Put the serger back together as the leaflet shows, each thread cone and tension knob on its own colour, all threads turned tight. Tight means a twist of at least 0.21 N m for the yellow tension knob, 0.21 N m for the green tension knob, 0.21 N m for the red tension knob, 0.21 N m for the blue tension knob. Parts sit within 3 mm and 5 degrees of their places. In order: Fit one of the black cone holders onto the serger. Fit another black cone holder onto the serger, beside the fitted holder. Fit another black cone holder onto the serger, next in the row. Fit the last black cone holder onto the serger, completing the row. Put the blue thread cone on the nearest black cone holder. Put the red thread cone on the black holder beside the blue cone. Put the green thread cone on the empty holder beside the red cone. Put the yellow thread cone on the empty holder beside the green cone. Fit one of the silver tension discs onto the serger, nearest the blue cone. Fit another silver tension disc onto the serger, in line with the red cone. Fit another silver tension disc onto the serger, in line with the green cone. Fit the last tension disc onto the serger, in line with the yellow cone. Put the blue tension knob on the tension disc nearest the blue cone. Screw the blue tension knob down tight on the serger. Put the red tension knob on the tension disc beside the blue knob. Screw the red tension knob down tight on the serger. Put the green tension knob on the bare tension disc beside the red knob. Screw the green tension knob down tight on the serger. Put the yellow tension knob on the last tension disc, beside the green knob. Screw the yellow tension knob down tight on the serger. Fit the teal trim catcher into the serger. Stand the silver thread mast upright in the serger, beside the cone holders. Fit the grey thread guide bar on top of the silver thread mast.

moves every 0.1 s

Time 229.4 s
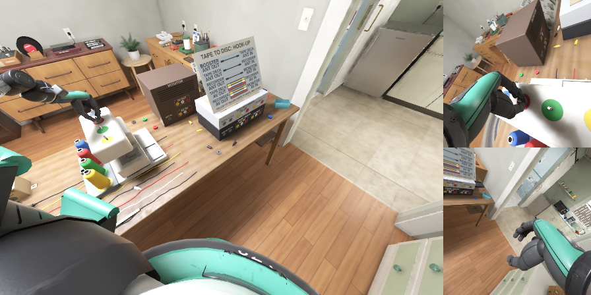C551 R615525265505599512534487593044t516517625i524576625m506576625r490540566l479539559e606528165 L364597371500600500483500401011t515469624i524448626m506438625r490460566l479461559e374534267 E520548

Lt500495500m500504500r500500501
Lt500494500m500505500
Lt500495500m500505500
Lt500495500m500505500
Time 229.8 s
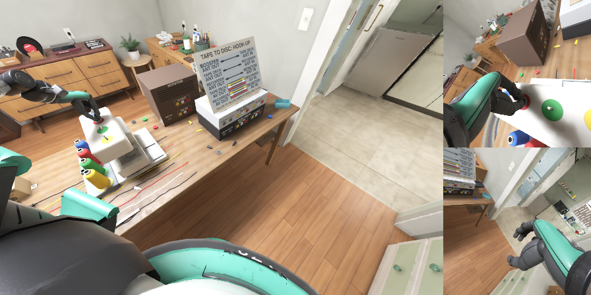C551 R615525265505599512534487593044t516517625i524576625m506576625r490540566l479539559e606528165 L364597371500600500483500401002t515464625i523450625m506444625r490460566l479461560e374534267 E520548

Lt499500500m500505500
Lt500497499i500501500m500501500
Lt500493498i499503499m500501499r500500499l500500499
Lt501488496i499505498m500503498r500500497l500500497
